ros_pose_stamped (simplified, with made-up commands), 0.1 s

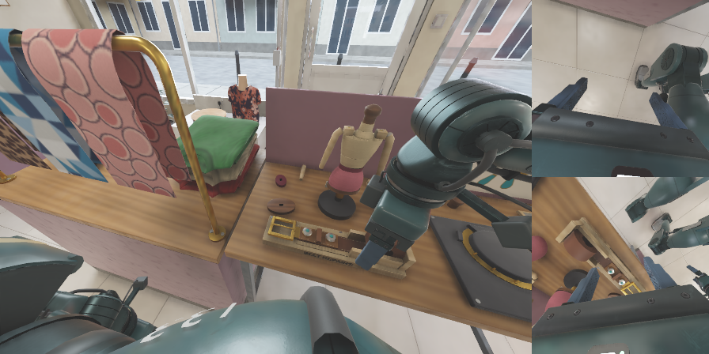R 309 -113 944, 0 0 -100, -90 43 0, 80. L 105 340 607, -1 0 -100, -1 -100 0, 110. Base. Camera 111 22 1219, 73 19 -65, 26 -97 0
right_pose: {position: {x: 0.3086, y: -0.1131, z: 0.9442}, orientation: {x: 0.532, y: -0.847, z: 0.002, w: 0.001}}
right_gripper: {position: 0.0797}
left_pose: {position: {x: 0.1049, y: 0.3403, z: 0.6074}, orientation: {x: 1.000, y: -0.003, z: -0.004, w: 0.001}}
left_gripper: {position: 0.1100}
base: {forward: 0.0000, left: 0.0000, turn_left: 0.000}

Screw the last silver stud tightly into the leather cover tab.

finished: true
